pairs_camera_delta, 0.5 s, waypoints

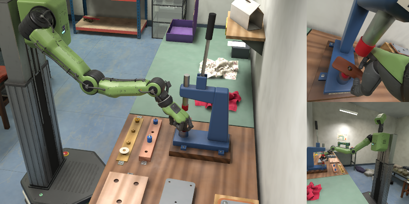R 117 117 1560, 7 78 62, 80 32 -50, 17, tips 17 24 107, 17 68 108, 6 44 65, -10 42 58. Base. Camera 1053, 0 -84 -54

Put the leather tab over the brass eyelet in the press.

position x=+0 y=+8 z=+5 rotation rx=+0.7 ry=+0.3 rz=-0.1 grip=-4 thumb thumb_x=+0 thumb_y=+3 thumb_z=-1 index index_x=+1 index_y=-4 index_z=-1 middle middle_x=+0 middle_y=+0 middle_z=+0 ring ring_x=+0 ring_y=-1 ring_z=+1 | base forward=+0 left=+0 turn_left=-0.1
